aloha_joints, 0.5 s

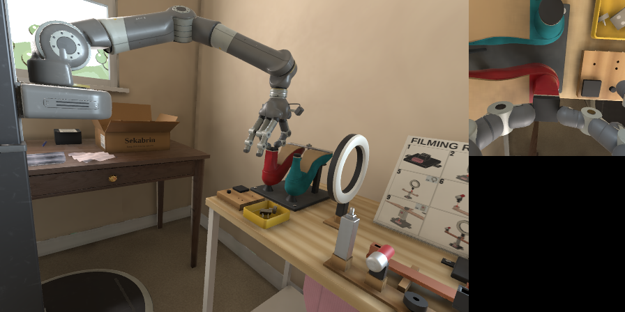R joints -2 64 -59 80 34 80 97, 609 -345 175, 1 0 -100, -100 8 -1, 24, tips 0 -26 158, 30 94 176, 0 22 159, -30 95 176. Torso joints 779. Base. Camera -63 -826 312, 69 69 -22, 72 -69 8
[-0.027, 1.108, -1.030, 1.399, 0.586, 1.396, 1.701, 0.16, 0.000, -0.026, 0.158, 0.030, 0.094, 0.176, 0.000, 0.022, 0.159, -0.030, 0.095, 0.176, 0.779, 0.000, 0.000, 0.000]

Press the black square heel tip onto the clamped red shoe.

[-0.028, 1.107, -1.031, 1.398, 0.581, 1.399, 1.702, 0.20, 0.000, -0.030, 0.159, 0.030, 0.094, 0.176, 0.000, 0.025, 0.161, -0.030, 0.095, 0.176, 0.780, 0.000, 0.000, 0.000]
